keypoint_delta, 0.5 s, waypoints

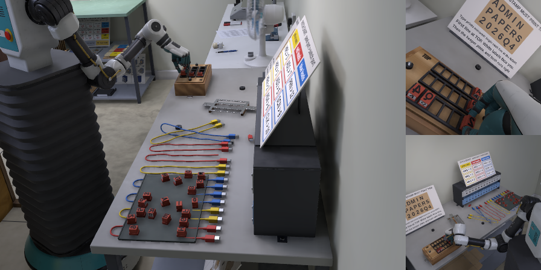R -131 636 1780, 4 100 0, 99 -4 -14, 7, tips 15 32 124, 15 62 126, 7 45 63, -11 43 56, -22 42 51. Base. Camera 1570, -3 48 88, 100 7 0

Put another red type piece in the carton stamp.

R500506499507500500494500502t501509498i501491498m500500500r500500500l500500500 B500500500
